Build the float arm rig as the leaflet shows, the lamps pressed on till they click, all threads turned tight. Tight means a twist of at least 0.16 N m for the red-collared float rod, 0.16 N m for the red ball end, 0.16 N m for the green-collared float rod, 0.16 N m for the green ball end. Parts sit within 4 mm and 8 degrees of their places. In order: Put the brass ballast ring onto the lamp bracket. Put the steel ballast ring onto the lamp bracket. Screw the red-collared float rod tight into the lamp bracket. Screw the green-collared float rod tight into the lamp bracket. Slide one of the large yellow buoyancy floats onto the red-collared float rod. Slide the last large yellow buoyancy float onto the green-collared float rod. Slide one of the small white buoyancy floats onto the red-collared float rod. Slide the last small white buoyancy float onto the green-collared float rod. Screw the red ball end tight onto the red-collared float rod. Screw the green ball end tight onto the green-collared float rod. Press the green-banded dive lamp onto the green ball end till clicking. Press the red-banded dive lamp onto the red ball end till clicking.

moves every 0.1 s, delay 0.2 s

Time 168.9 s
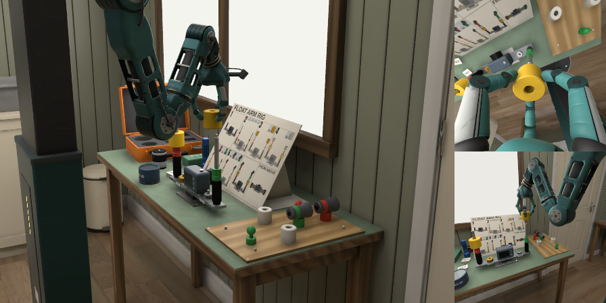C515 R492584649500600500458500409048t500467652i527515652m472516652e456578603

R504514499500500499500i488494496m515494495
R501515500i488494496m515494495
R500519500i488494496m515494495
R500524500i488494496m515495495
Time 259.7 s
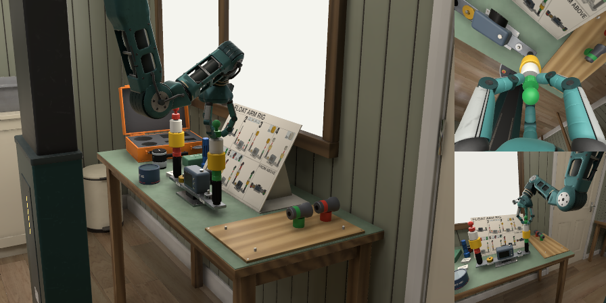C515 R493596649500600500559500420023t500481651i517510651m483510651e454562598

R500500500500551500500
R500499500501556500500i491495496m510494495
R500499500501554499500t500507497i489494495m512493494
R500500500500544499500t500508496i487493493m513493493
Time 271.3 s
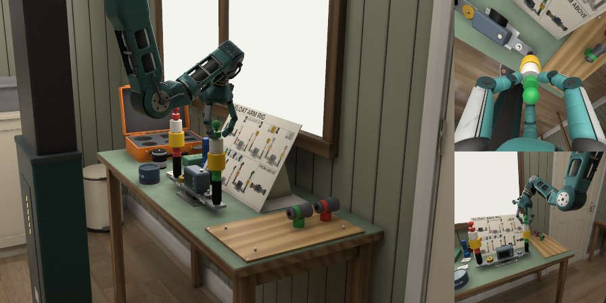C515 R493596649500600500559500419030t500476652i521512652m482511653e454562598

R500500500500550500500t500510496
R500500500500556500500t500508497i489494495m513493493
R500499500500555499500t500509496i488493494m514492492
R499499500501544499500
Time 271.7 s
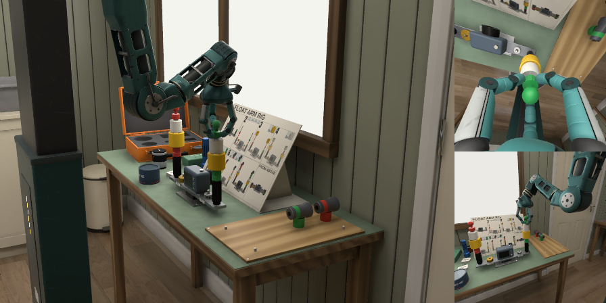C515 R493596649499600499506499400023t500480651i517510651m483510652e446563592

R500499500501531499500
R500499500500516500500
Rt500505498i493496497m509495496
hold
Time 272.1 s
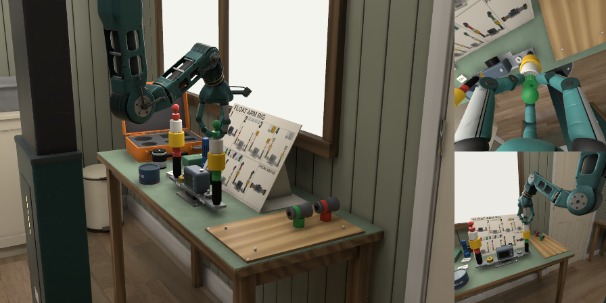C515 R493596649500600500451500413023t500480651i517510651m483510651e443563590

R500499500500500500500
R500499500500498500500t500504498i494497497m507496496
R500500500500490500500t500501499i498499499m502499499
R500500500500478500500t500499500i501500500m499500500
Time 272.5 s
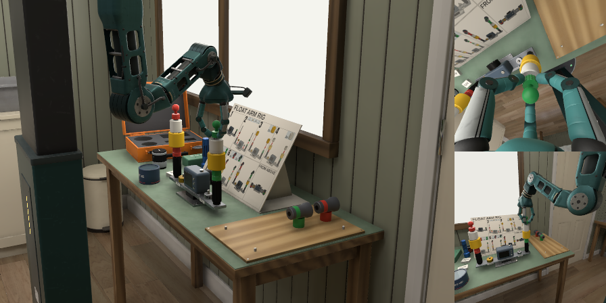C515 R493596649500600500450500413024t500480651i518510651m483510652e443563590

R500500500500463501500t500499500
R500500500500450501500t500499500i501501500m499501500
R500500500500444500500
R501500501500445500500t500498501i502501501m501499500
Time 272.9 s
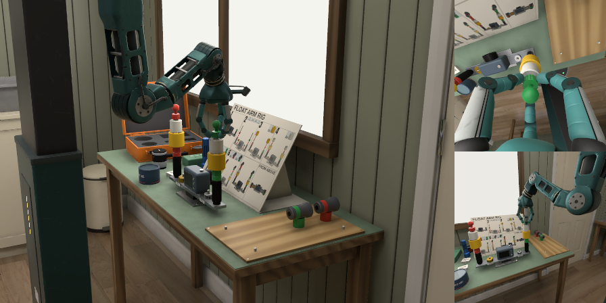C515 R493596649500600499488499401026t500479651i519511651m482510652e446563592

R501500501500456500500t500501500i498499500m503498499
R500499500500471500500t500506498i491495497m509495496
R500499500500494500500t500511496i485492493m515491493
R500500500500516501500t500510496i486492493m515491492
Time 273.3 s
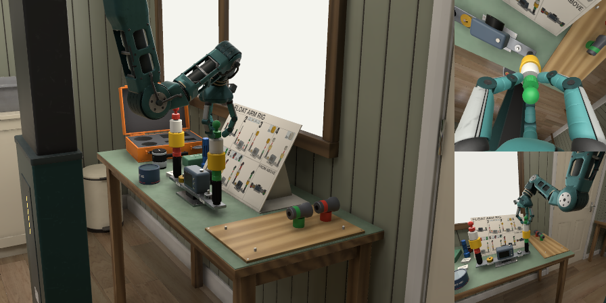C515 R493596649500600500555499417027t500478652i519511652m482510652e454562598

R500500500500537500500t500506497i489493494m512493493
R500500500500551500500t500504498i491495496m510495495
R500499500500556500500t500505498m510494495
R500499500500555499500t500507497i489494495m512493494
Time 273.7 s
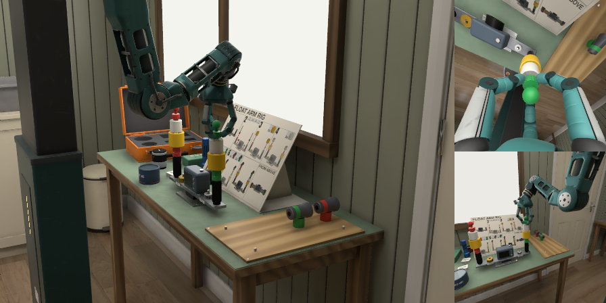C515 R493596649500600499527499404023t500481651i518510651m483510651e449563594

R500499500500544499500t500508497i488493494m513492493
R500499500501529499500t500507497i490494495m511494495
R500499500501506500500t500502499i497498498m504498498
R500499500500484500500t500499500i501500500m499500500
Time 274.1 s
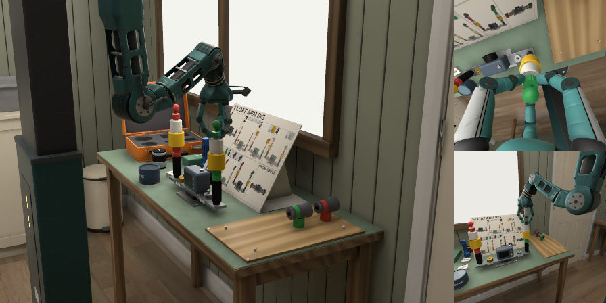C515 R493596649500600499458499409023t500481651i518510651m483510651e443563590

R500500500499464500500t500498500i501501500m499501500
R500500500500450500500
R500500500500444500500
R500499500500445500500t500500502i499500501m501499501
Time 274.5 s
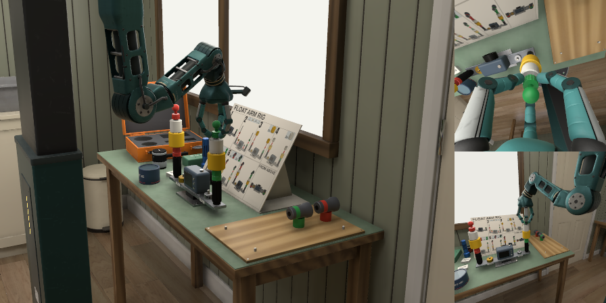C515 R493596649500600499478499402027t500479651i519511652m482510652e445563591

R501500500500455501500t500501502i501501501m502499501
R501500500500471501500t500502501m499501500
R500500501500494501500t500501499i497498499m503498498
R500500500500516500500t500506497i491495496m509495495
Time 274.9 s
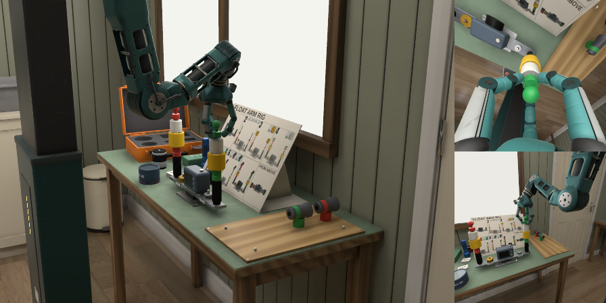C515 R493596649500600500555500417027t500479653i520511652m482510653e454562598

R500500500500537500500i491495496m510494496
R499500500500550500500t500504498i494496497m508495496
R499499500500556500500t500505498i493496497m509495496
R500499500500555499500t500506497i491495496m511494495
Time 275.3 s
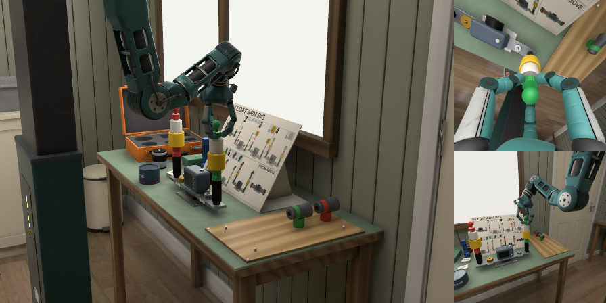C515 R494596649500600499527499404023t500480652i517510651m483510652e449563594

R500499500500544499500t500508497i489494495m512493494
R500499500501529499500t500506497i492495496m510494495
R500499500501506499500t500502500i497498499m503498499
R499499500500484500500t500499500i501500500m499500500
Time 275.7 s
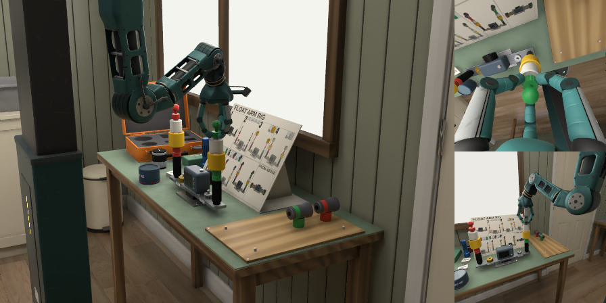C515 R493596649499600499458499409023t500481651i517510651m483510652e443563590

R500499500499464500500t500498500i501501500m499501500
R500500500499450500500t500498500i502501500m498501500
R500500500500444500500
R500500501501445501500t500501501i501501501m502499501
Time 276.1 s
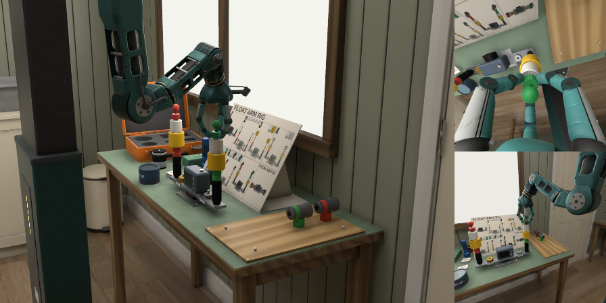C515 R493596649500600499488499401027t500478652i519511652m482511652e446563592

R501500501501456501500t500501500i498499500m503499499
R501500500500471500500t500506498i491495497m509495496
R500499500500494500500t500511495i485491493m515491492
R500499500500516500500t500511495i485491492m516491492
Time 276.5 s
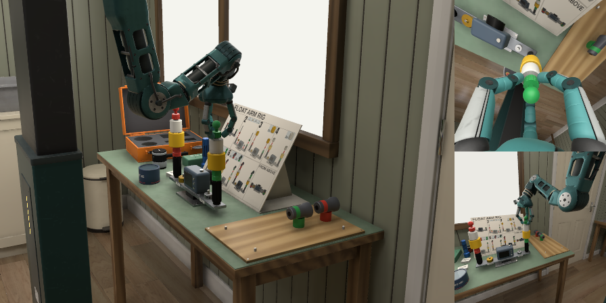C515 R493596649500600500551500414027t500479652i520512652m482511653e453562597

R500499500500537500500t500506497i491495495m510494495
R500499500500550500500
R500499500500556500500i490494495m511494494
R500499500500555500500t500508497i488493494m512493494
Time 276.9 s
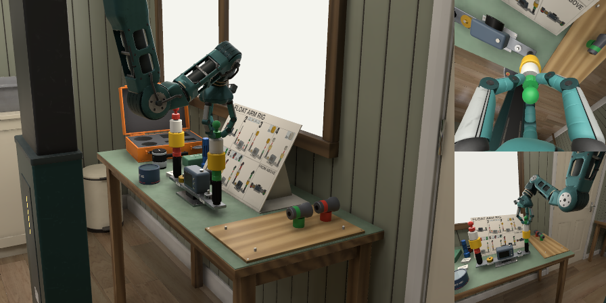C515 R493596649500600499527500404023t500481651i517510652m483510652e449563594

R500499500500544499500t500509496i487492493m514492492
R500499500500529499500t500507497i489494495m511494494
R500499500500506500500t500502499i496498498m504498498
R500499500500484500500t500499500i501500500m499500500
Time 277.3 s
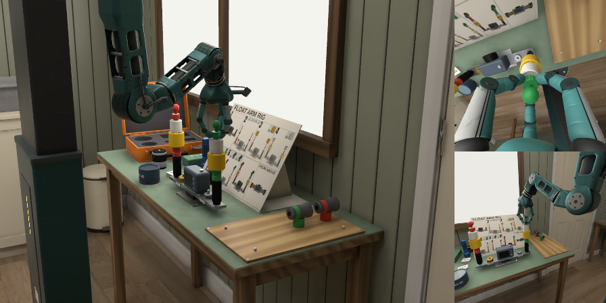C515 R493596649500600499458499409022t500481651i517510651m484510652e443563590

R499499500500464500500t500498500i501501500m499501500
R499499500500450500500t500498500i502501500m499501500
R500500500500444500500m499501500
R501500500500445500500t500498501m501499501
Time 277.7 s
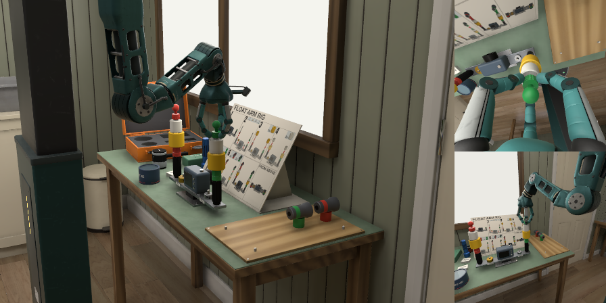C515 R493596649500600499487499401027t500479652i519511652m482510652e446563592

R501500501500455501500t500501500i497498499m503498499
R501500501500471501500t500506498i491495496m509495496
R500500500500494500500t500511495i485491493m515491492
R500499500500516500500t500510496i486492493m515491492
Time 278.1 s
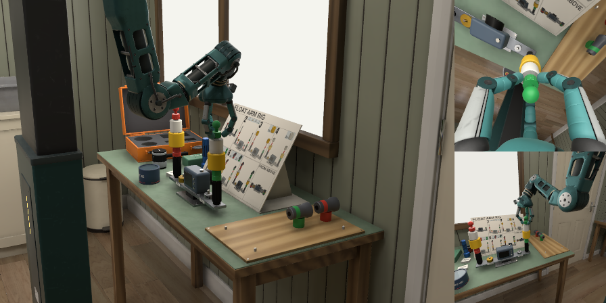C515 R493596649500600500555500417027t500478652i519511652m482510652e454562598

R500499500500537500500t500507497i489494495m512493494
R500499500500551500500
R499499500500556500500t500507497i488493494m513493493
R500499500500555499500t500509496i487492493m515492492
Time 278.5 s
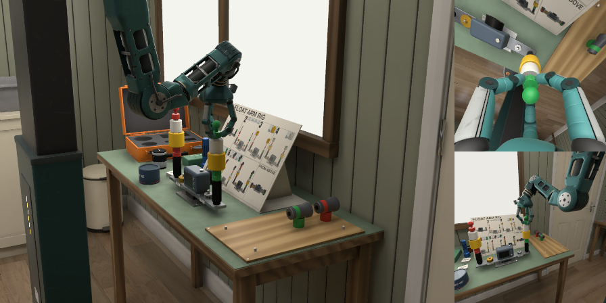C515 R493596649500600499527499404023t500481651i517510651m483510652e449563594

R500499500501544499500
R500499500501531499500
R500499500500516499500t500508496
R500499500500506500500
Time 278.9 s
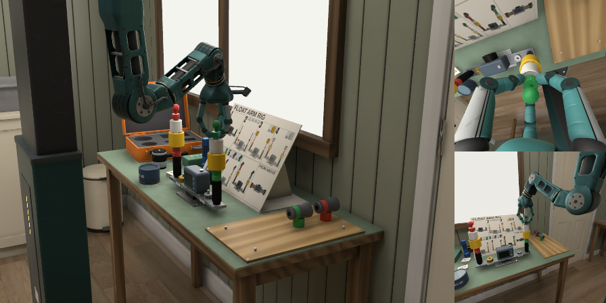C515 R493596649500600500458500409022t500481651i517510651m483510652e443563590

hold
hold
R499499500500489500500t500506497i490494495m511494494
R499499500500477500500t500502499i496498498m504498498
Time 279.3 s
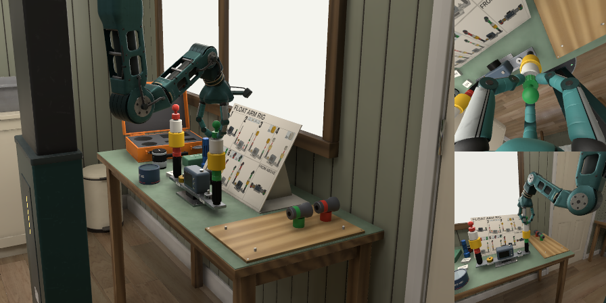C515 R494596649499600500449500414022t500481651i517510651m483510652e443563590

R500499500500462500500t500499500i501500500m499500500
R500499500500450500500t500499500m499501500
R500499500500444500500t500499500i501500500m499501500
R500500500500445500500t500499501m501499500
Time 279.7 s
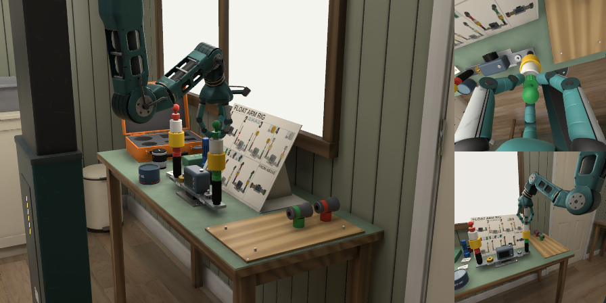C515 R493596649500600500488499401025t500479651i519511651m482510652e446563592

R501500500500456500500t500504499i493496497m508495497
R501500501500471501500t500509496i487492494m514492493
R500499501500494501500
R500499501500517500500t500509497i487493494m514492493
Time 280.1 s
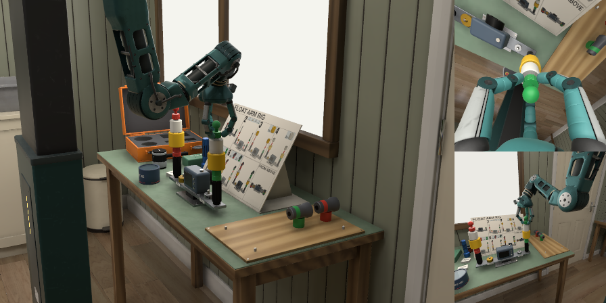C515 R493596649500600500555499417024t500480651i518510651m483510652e454562598

R500499500500537499500t500509496m515492492
R500499500500550499500
R500499500500556500500i487493493
R500499500500555500500
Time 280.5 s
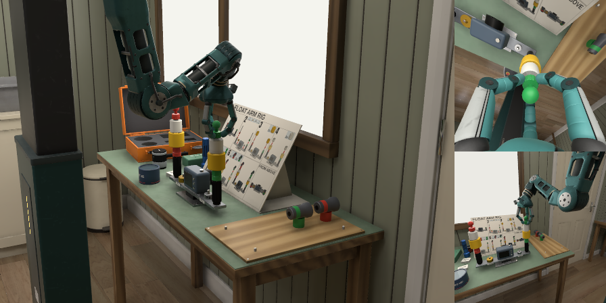C515 R493596649500600499527499404022t500481651i517510651m484509651e449563594

R500499500501544499500
R500499500501529499500t500506497i490494495m511494494
R500499500500506500500t500502499i497498498m504498498
R500499500500484500500t500499500i501500500m499500500
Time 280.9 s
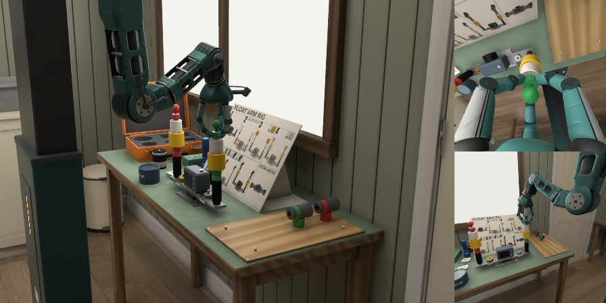C515 R493596649500600500458500409022t500481651i517510651m484509651e443563590

R500499500500464500500t500499500
R500500500500450500500t500499500i501500500m499500500
R500500500500444500500
R500500500500445500500t500499501m501499500
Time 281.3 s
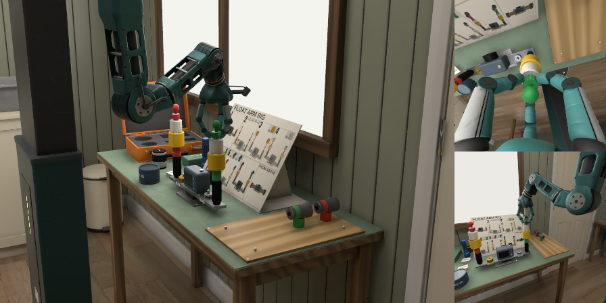C515 R493596649500600500478500402026t500479651i519511651m482510652e444563591

R501500501500456500500t500504499i493496498m508496497
R501500501500471501500t500509496i487493494m514492493
R500499500500494501500t500511495i486492493m515491492
R500499500500516500500t500509496
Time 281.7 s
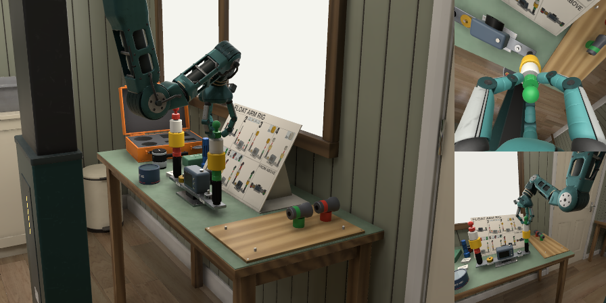C515 R493596649501600500555499416024t500480651i518510651m483510652e454562598

R500499500500537500500
R500499500500550500500
R500499500500556500500
R500499500500555499500
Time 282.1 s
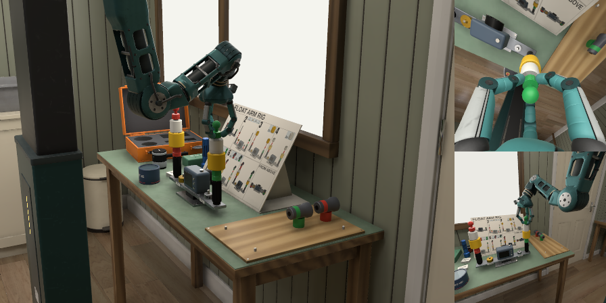C515 R493596649500600499526500404022t500481651i517510651m484510651e449563594

R500499500500544499500
R500499500501529499500t500506497i490495495m511494494
R500499500501506500500t500502499i497498498m504498498
R500499500500484500500t500499500i501500500m499500500
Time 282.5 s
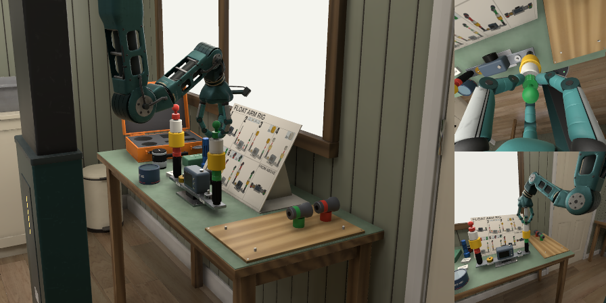C515 R493596649500600499458499409022t500481651i517510651m484510651e443563590

R500499500499463500500t500499500m499501500
R500499500500450500500
R500500500500444500500
R500500500500445500500t500499501i500500501m501499500
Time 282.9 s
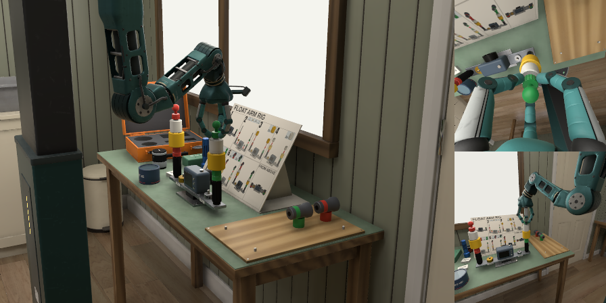C515 R493596649500600499488499401026t500479651i519511651m482510652e446563592

R500500501500455501500t500504499i494496498m508496497
R500500501500471501500t500509496i488493494m513492493
R500500500500495500500t500510496i485492493m515491492
R500500500500516500500i486492493
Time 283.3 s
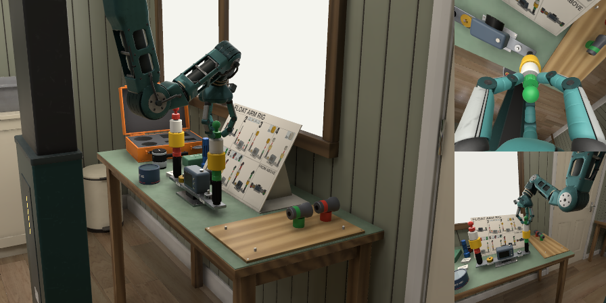C515 R493596649500600500555500417025t500480651i519511652m483510652e454562598

R500499501500536500500
R500499500500550500500
R500500500500557500500
R500500500500555500500
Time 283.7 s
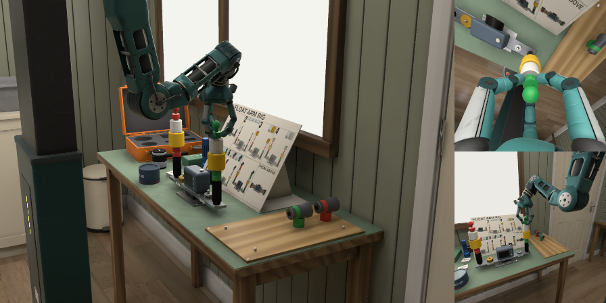C515 R493596649500600499527499404023t500480651i518510651m484509651e449563594

R500499500500544499500
R500499500501529499500t500506497i490494495m510494495
R500499500501505500500t500502499i497498499m503498499
R500499500500484500500t500499500i501500500m499500500
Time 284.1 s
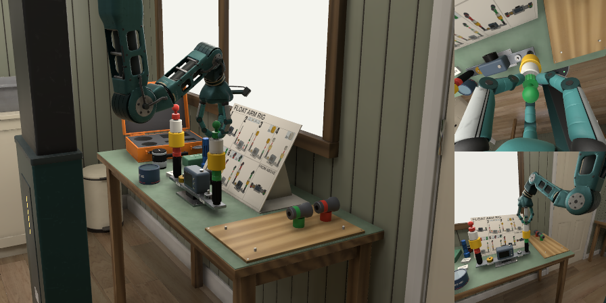C515 R493596649500600500458499409023t500480651i518510651m484509651e443563590

R500500500499464500500t500499500
R500500500499450500500
R501500500500444500500
R501500501501445500500t500497501i502501501m500500501
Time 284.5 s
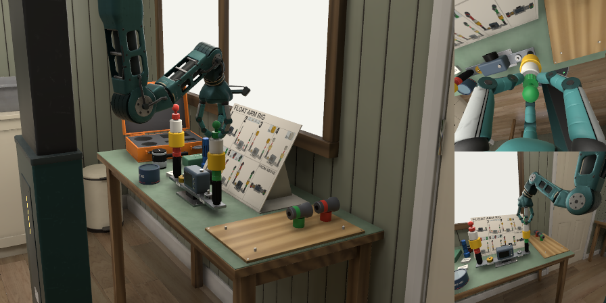C515 R493596649500600499488499401026t500478651i519511652m483510651e446563592

R501500501500456501500t500502500i496498499m504498499
R500500500500471501500t500507498i490494496m510494496
R500500500500494500500t500512495i485491492m516491491
R500500500500516500500
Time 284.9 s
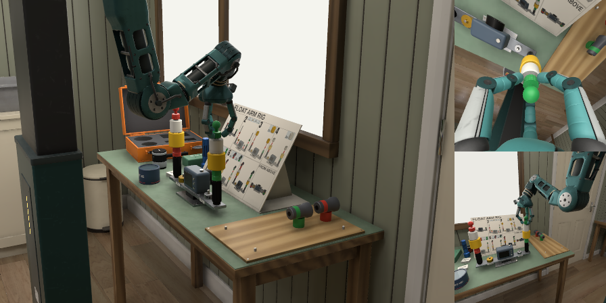C515 R493596649500600500555500417026t500478651i519511652m482510652e454562598

R500499500500537500500t500504498i491495496m510494495
R500499500500550500500
R500499500500556500500i491495496
R500499500500555500500t500506498i489494495m512493494
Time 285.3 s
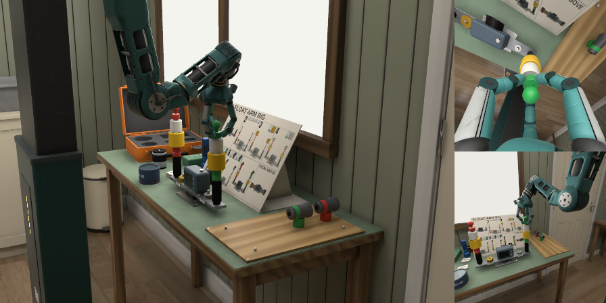C515 R493596649500600500527500404023t500481651i518510651m483510652e448563594

R500499500500544500500t500508497i487493494m513492493
R500499500500531499500t500508496i487492493m514492492
R500499500500516499500t500506498i489494495m512493494
Rt500504498i491495496m510494495
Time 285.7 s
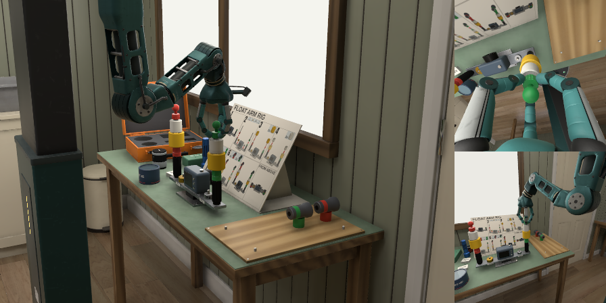C515 R493596649499600500458499409023t500481651i517510651m483510652e443563590

R500499500500501500500t500506498i489494495m512493494
Rt500507497i487493494m514492493
R500499500t500508496i486492493m514492492
R500499500500498500500t500506497i490494494m511494494
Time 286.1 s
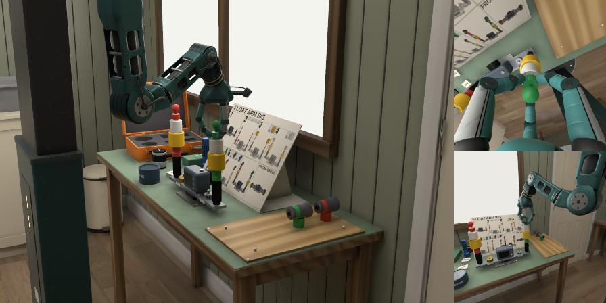C515 R493596649500600500450500414023t500481651i518510651m483510652e443563590

R500499500500490500500t500502499i497498498m504498498
R500499500500479500500t500499500i501500500m499500500
R500499499500463501500t500498500i501501500m499501500
R500500499500450501500t500498500i501501500m499501500
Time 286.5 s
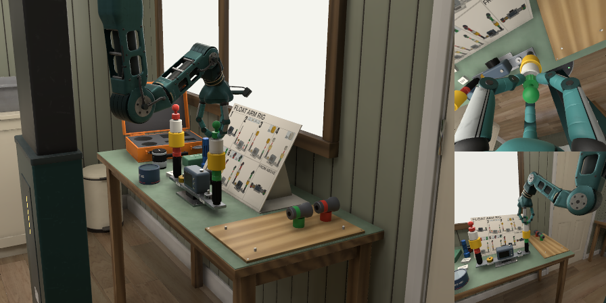C515 R493596649500600499464500407025t500480651i519511651m483510652e443563590

R500500500500445500500
R500500501500445500500t500497502i499500501m501499501
R500500501500456500500i498499501m503499501
R501500500500471501500i497498501
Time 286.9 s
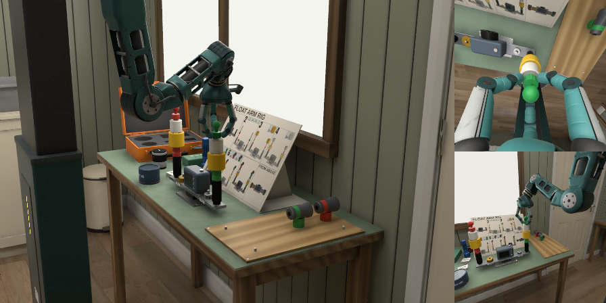C515 R493596649501600499538499407028t500477651i520511652m481511652e451562596

R500499500500494501500t500501500i499500500m502499499
R500500500500516500500t500513494i486492492m515491491
R500500500500537500500t500524488i473484481m528484480
R500500500500550500500t500528484i466480473m536479471
